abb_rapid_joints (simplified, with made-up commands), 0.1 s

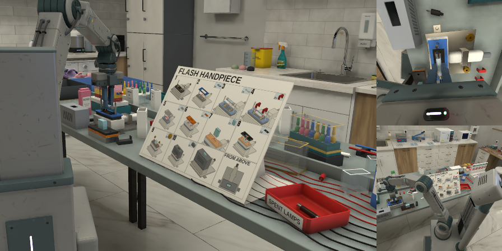R joints 27 25 -2 88 1 67 -50, 524 -254 94, 0 1 -100, 35 -93 -1, 11. Torso joints 401. Base. Camera -893 -51 384, 91 -34 -25, -34 -94 2
MoveAbsJ [27.3,24.8,-2.1,88.3,1.3,67.3,-50.4], v10, fine, tool0;
g_MoveTo 10.6;
Set_torso [401.0];
Set_base [0.0,0.0,0.0];

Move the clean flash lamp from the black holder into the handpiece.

MoveAbsJ [27.3,24.9,-2.1,88.5,1.3,67.0,-50.4], v10, fine, tool0;
g_MoveTo 7.8;
